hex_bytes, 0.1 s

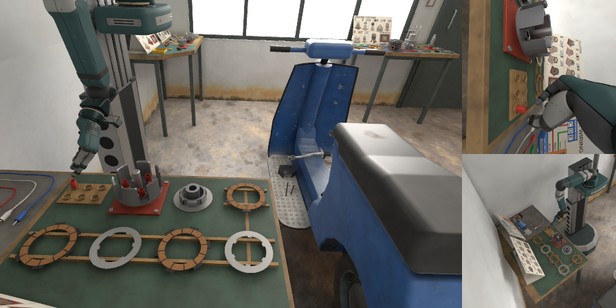R -416 436 563, -52 76 -39, 51 -8 -85, 15, tips 15 26 124, 16 68 125, 6 44 74. Base. Camera 499, 2 55 83, 100 -3 0

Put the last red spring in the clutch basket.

80D81886E80B7FD80BD7D800800800800800800800800800800800800
